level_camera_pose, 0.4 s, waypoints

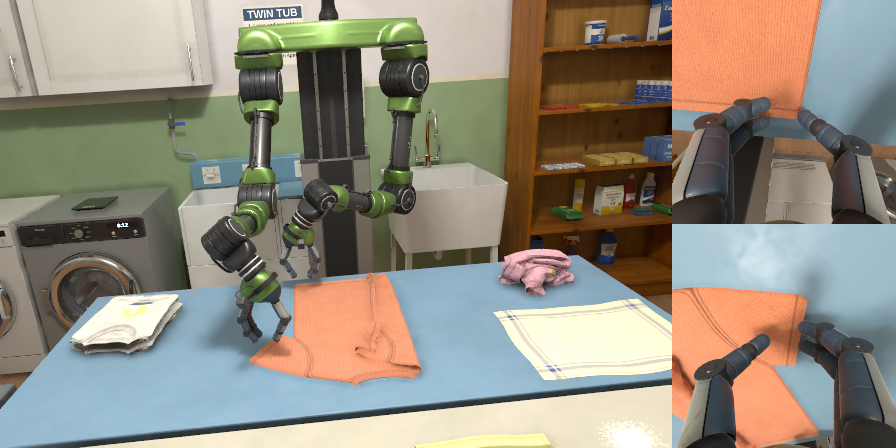R -189 552 939, 0 100 -1, -96 0 28, 30, tips 0 -24 145, 12 23 147, -12 23 147. L -131 553 1275, 0 100 0, -100 0 -8, 30, tips 0 24 145, 12 -23 146, -12 -23 146. Base. Camera 1458, -2 31 95, 100 6 0
R453638485500600499404500528030t500500500i500500500m500500500 L467638569500600500400500492030t500500500i500500500m500500500 B500500500

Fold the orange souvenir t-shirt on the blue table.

R454648484500600500404500528030 L467647570500600500400500492030i500499500
